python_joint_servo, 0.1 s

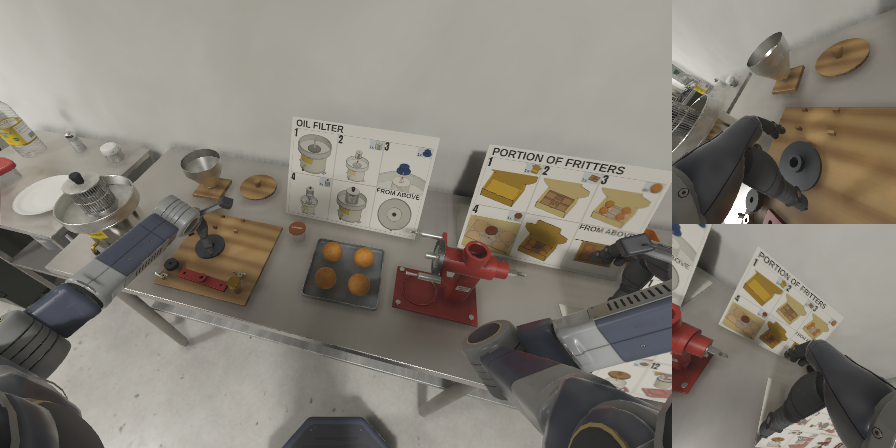R joints 22 37 39 116 -1 -115 -37, 358 -476 1071, 0 0 -100, 91 -42 0, 96, tips 15 -12 123, 21 106 124, 4 106 125, -13 107 122, -28 104 102. L joints 54 58 -87 68 28 -58 58, 602 371 881, 0 0 -100, -86 -51 0, 96, tips 15 9 124, 24 -103 125, 6 -103 125, -10 -40 66, -21 -39 59. Torso joints 668. Base. Head 0 50. Camera 111 0 1525, 64 0 -77, 0 -100 0
right.servo_j([0.392, 0.642, 0.675, 2.019, -0.019, -2.003, -0.648])
right.gripper.move(0.096)
right.move_thumb(0.015, -0.012, 0.123)
right.move_index(0.021, 0.106, 0.124)
right.move_middle(0.004, 0.106, 0.125)
right.move_ring(-0.013, 0.107, 0.122)
right.move_little(-0.028, 0.104, 0.102)
left.servo_j([0.937, 1.010, -1.526, 1.187, 0.484, -1.004, 1.020])
left.gripper.move(0.096)
left.move_thumb(0.015, 0.009, 0.124)
left.move_index(0.024, -0.103, 0.125)
left.move_middle(0.006, -0.103, 0.125)
left.move_ring(-0.010, -0.040, 0.066)
left.move_little(-0.021, -0.039, 0.059)
torso.move(0.668)
base.move(0.000, 0.000, 0.000)
head.move(0.002, 0.871)

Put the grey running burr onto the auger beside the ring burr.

left.servo_j([0.918, 0.967, -1.532, 1.123, 0.446, -0.943, 1.028])
left.move_thumb(0.015, 0.009, 0.123)
left.move_ring(-0.010, -0.040, 0.065)
left.move_little(-0.022, -0.040, 0.059)
